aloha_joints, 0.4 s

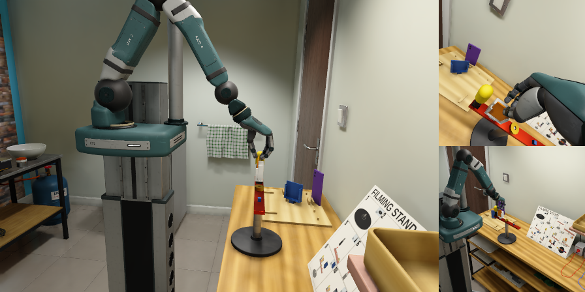R joints -95 21 129 -7 9, 1 480 287, -10 0 -100, 5 100 0, 7, tips 13 35 124, 23 58 125, 2 58 125. Torso joints 836. Base. Camera 910 454 511, -97 -12 -21, -13 99 2
[-1.651, 0.369, 2.252, -0.129, 0.162, 0.08, 0.013, 0.035, 0.124, 0.023, 0.058, 0.125, 0.002, 0.058, 0.125, 0.836, 0.000, 0.000, 0.000]

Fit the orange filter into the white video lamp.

[-1.650, 0.355, 2.253, -0.115, 0.161, 0.13, 0.014, 0.033, 0.124, 0.024, 0.061, 0.125, 0.006, 0.060, 0.125, 0.836, 0.000, 0.000, 0.000]
